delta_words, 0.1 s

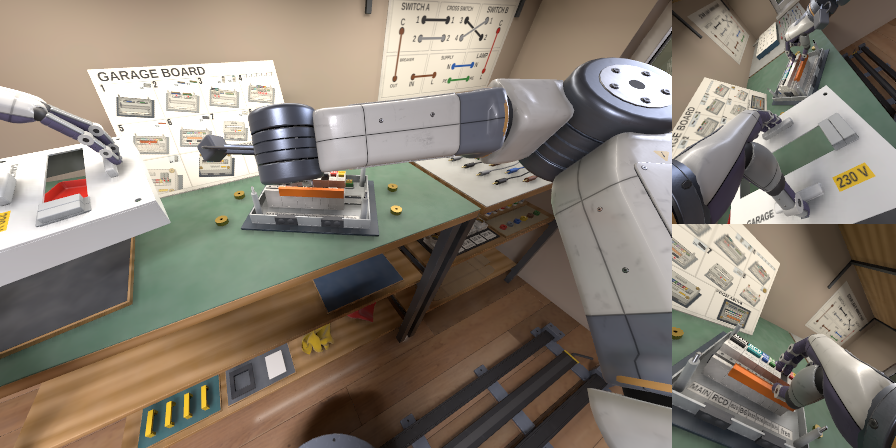R -54 224 409, 3 90 44, 5 -44 90, 20, tips 15 30 124, 24 64 125, 6 64 125, -10 40 66, -21 39 59. L -406 160 298, 3 100 2, -77 3 -64, 96, tips 14 24 117, 22 -113 120, 4 -114 122, -12 -114 118, -27 -103 103. Base. Head -2 41. Camera 336, 0 66 75, 100 0 0

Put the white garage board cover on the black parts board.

R right 1 down 1 tipaway 0i500500500m500500499r500500500l500500500 L left 36 down 7 near 16 cw 5t497478507i500516505m501511502r500507503l499498498
